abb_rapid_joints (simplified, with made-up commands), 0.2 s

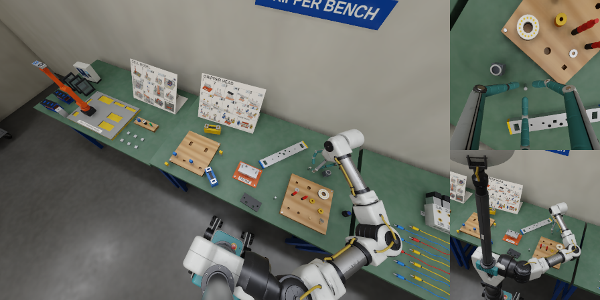R joints 84 47 -70 91 83 -102 -57, 656 -304 84, -1 0 -100, -16 99 0, 36, tips 0 -22 200, 22 13 200, -22 13 200. Torso joints 286. Base. Camera 115 18 972, 43 20 -88, 41 -91 -1
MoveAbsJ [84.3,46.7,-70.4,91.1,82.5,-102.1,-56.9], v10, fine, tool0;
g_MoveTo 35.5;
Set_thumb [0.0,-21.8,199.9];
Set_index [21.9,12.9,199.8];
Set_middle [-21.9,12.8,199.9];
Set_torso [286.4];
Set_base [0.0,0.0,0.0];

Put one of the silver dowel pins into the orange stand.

MoveAbsJ [82.6,45.4,-71.2,89.9,80.4,-99.8,-57.6], v150, fine, tool0;
g_MoveTo 27.8;
Set_thumb [0.0,-19.1,199.9];
Set_index [16.9,9.9,199.8];
Set_middle [-16.9,9.8,199.9];
